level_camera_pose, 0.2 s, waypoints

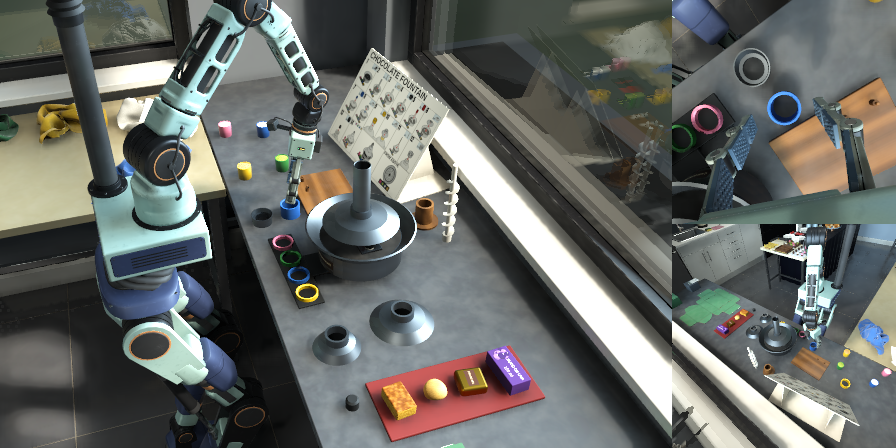R -119 1122 1589, -21 98 -1, -1 1 100, 80. Base. Camera 1971, 0 62 79, 100 0 0
R470781647479598499499501600080 B500500500

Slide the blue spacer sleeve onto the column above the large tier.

R469789647479598499499501600080
